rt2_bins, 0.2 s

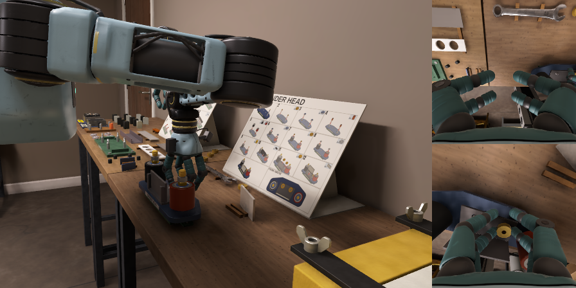R 363 -22 58, 0 0 -100, 35 -94 0, 17, tips 18 -16 131, 19 16 131, -19 19 131, -19 -19 132. L 423 262 205, 0 -1 -100, 2 -100 1, 24, tips 19 20 109, 19 -20 109, -19 -19 109, -19 20 109. Base. Camera 62 -745 334, 46 86 -21, 88 -47 3

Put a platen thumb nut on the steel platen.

0 128 128 128 128 128 128 217 128 128 128 128 128 128 128 126 127 128 129 127 128 128 128 128 128 128 200 128 128 128 128 128 128 128 128 128 128 128 128 128 128 128
